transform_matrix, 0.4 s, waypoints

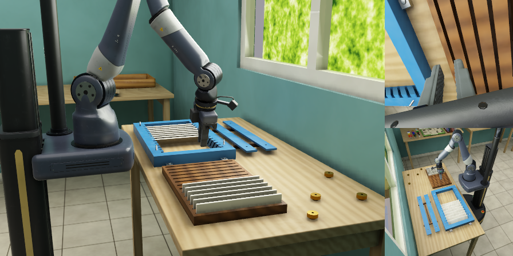R 387 -101 86, 1 27 -96, -1 -96 -27, 18. Base. Camera 5 -1312 448, 27 93 -24, 96 -28 0
matrix: 1.000 -0.007 0.007 0.387 -0.009 -0.962 0.274 -0.101 0.005 -0.274 -0.962 0.086; gripper: 0.018
base: 0.000 0.000 0.000

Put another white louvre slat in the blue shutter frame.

matrix: 1.000 -0.006 0.007 0.384 -0.006 -1.000 0.009 -0.263 0.007 -0.009 -1.000 0.091
